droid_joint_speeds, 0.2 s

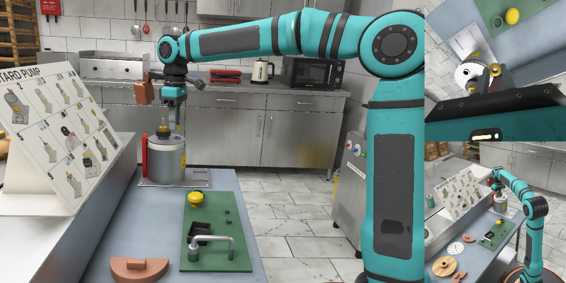R joints 56 5 94 0 82 -22, 421 -534 228, 0 1 -100, 56 83 1, 25. Camera 666 336 469, -38 -87 -31, -92 38 5

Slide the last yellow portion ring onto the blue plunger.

[0.14, 0.32, -0.58, 0.00, 0.26, -0.67, 0.82]
